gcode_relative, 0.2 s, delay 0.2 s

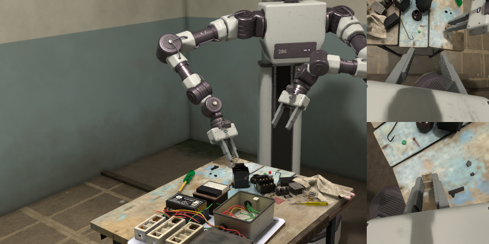R 444 -318 652, 49 30 -82, 52 -85 -1, 22. L 409 -129 769, 36 -53 -77, -82 -57 0, 60. Camera 2189 -588 1365, -95 5 -30, 6 100 -4

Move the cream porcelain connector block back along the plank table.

T1 G91 G1 X8.1 Y-9.2 Z3.1 A-0.4 B0.0 C-5.7 S15.8
